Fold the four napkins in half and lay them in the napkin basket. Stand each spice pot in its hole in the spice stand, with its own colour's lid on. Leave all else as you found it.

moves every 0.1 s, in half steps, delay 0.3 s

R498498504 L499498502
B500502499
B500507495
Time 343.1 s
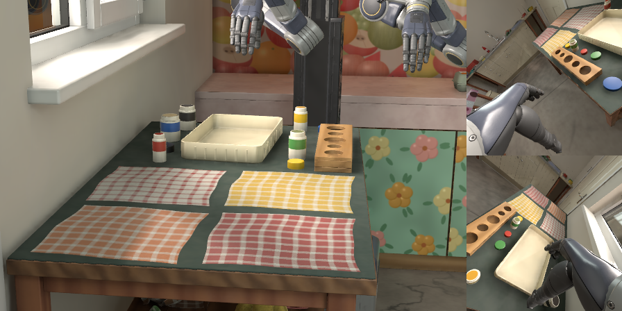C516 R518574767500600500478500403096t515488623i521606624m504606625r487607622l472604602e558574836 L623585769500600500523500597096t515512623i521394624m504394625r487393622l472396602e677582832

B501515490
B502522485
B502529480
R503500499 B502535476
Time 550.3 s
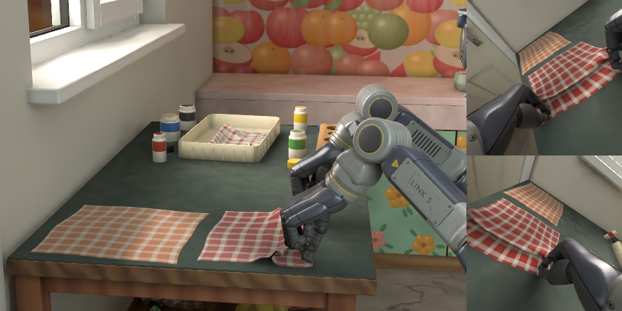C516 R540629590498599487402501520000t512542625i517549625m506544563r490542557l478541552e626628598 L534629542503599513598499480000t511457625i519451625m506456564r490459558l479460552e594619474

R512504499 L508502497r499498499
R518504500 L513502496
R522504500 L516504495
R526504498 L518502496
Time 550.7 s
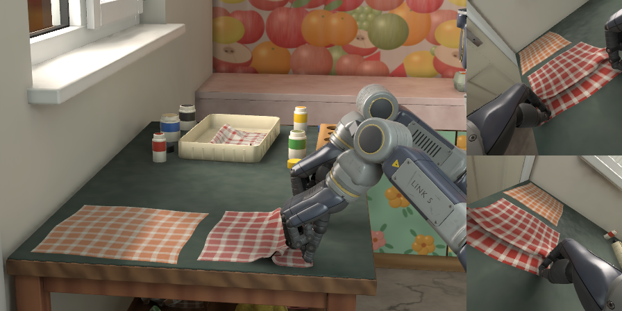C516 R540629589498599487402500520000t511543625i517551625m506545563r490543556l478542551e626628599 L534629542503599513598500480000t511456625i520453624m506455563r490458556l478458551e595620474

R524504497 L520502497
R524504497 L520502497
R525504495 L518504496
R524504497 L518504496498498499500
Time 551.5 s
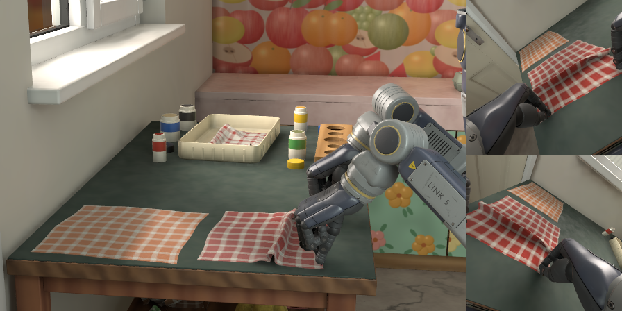C516 R548629588497599487402500520000t510546624i517552626m506545563r490543556l478542551e629628617 L540630541503599513598500480000t510454624i520453624m506455563r490457556l478458551e600620472

R518504496 L513504498
R514504498 L510504498
L508502497
R507504499
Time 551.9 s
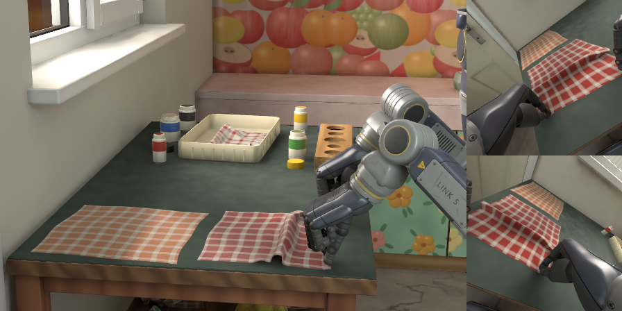C516 R552629588497599487402500520000t510546624i517552626m506545563r490543556l478542551e629627625 L543630540502599513598500481000t510453624i520453624m506455563r490457556l478458551e602619470

hold
hold
hold
hold
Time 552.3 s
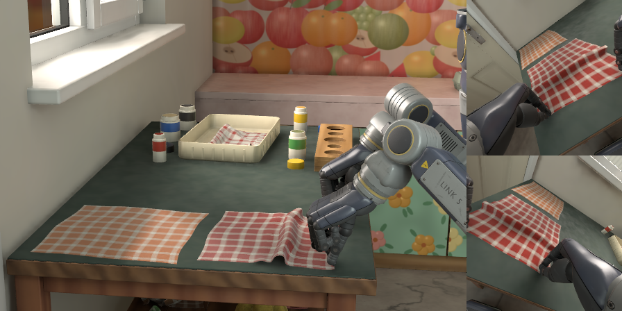C516 R553629587497599487402500520000t510546624i517552626m506545563r490543556l478542551e629627627 L544630540502599513598500481000t510453624i520453624m506455562r490457556l478458551e603618469

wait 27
L504504500
R510504498 L507504499
R514504498 L513504498
R519504499 L518504496
R522506498 L520504497
R522506496 L520504497
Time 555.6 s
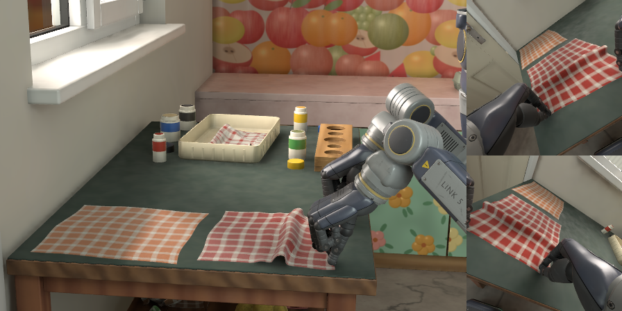C516 R554629587497599487402500520000t510546624i517552626m506545563r490543556l478542551e629627628 L544630540502599513598500481000t510453623i520453624m506455562r490457556l478458551e603618469

R521504495 L520504497
R520504497 L518504496
R517504498499498497500 L515504497
R513506498 L513506498
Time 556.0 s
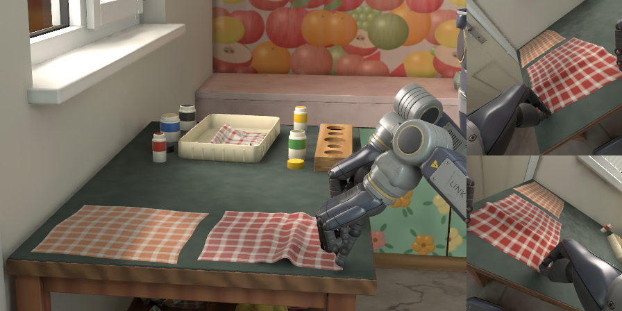C516 R558629586497599487402500520000t510546624i517553626m506545563r490543556l478542551e629625633 L548630539502599513598500481000t510452623i520453624m506455562r490457556l478458551e604617466

R510506498 L508506497499500497500
hold
R505506498501500498500 L504504500
hold
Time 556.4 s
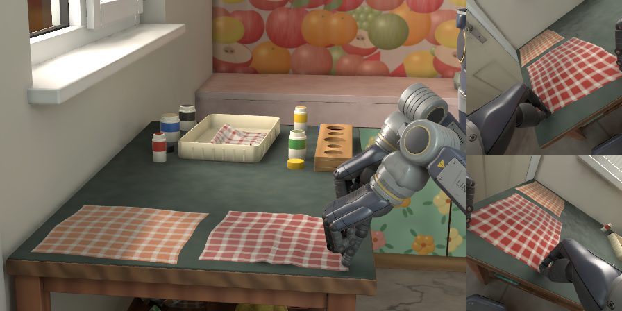C516 R560629586498599487402500520000t510546624i517553626m506545563r490543556l478542551e630624635 L550630539502599513598500481000t510452623i520453624m506455562r490457556l478458551e605615464

hold
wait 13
R504500500 L504498500
R504492500 L503492499
R502486501e505510464 L500486500
